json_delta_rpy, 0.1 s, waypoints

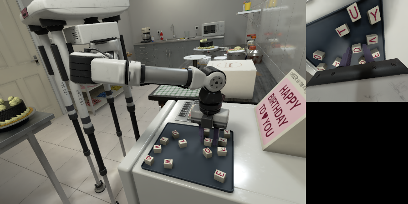R 771 25 26, -1 -1 -100, 96 27 -1, 34. Base. Camera 989 -406 409, -68 60 -42, 70 70 -12

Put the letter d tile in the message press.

{"arm": {"position": {"x": -0.1, "y": 0.3, "z": 1.0}, "rotation": {"roll": 0.0, "pitch": -0.1, "yaw": 0.1}, "grip": 0.18}, "base": {"forward": -0.3, "left": 0.1, "turn_left": 0.0}}
